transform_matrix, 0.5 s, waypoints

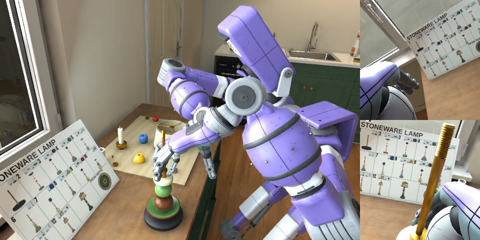R 478 2 200, 29 26 -92, 67 -74 0, 21, tips 14 28 124, 24 63 125, 6 64 125, -10 43 56. L 493 230 362, 0 0 -100, -91 42 0, 96, tips 15 12 123, 21 -106 124, 4 -106 125, -13 -107 122. Base. Camera 675 669 722, -31 -84 -44, -94 34 3
right matrix: 0.680 0.673 0.292 0.478 0.620 -0.740 0.261 0.002 0.392 0.003 -0.920 0.200; gripper: 0.021; thumb: 0.014 0.028 0.124; index: 0.024 0.063 0.125; middle: 0.006 0.064 0.125; ring: -0.010 0.043 0.056
left matrix: -0.420 -0.908 0.001 0.493 -0.908 0.420 -0.001 0.230 0.001 -0.001 -1.000 0.362; gripper: 0.096; thumb: 0.015 0.012 0.123; index: 0.021 -0.106 0.124; middle: 0.004 -0.106 0.125; ring: -0.013 -0.107 0.122
base: 0.000 0.000 0.000

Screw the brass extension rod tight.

right matrix: 0.070 0.997 0.028 0.480 0.920 -0.076 0.385 0.002 0.386 -0.001 -0.922 0.199; gripper: 0.026; thumb: 0.014 0.026 0.124; index: 0.024 0.066 0.125; middle: 0.006 0.067 0.125; ring: -0.010 0.042 0.056
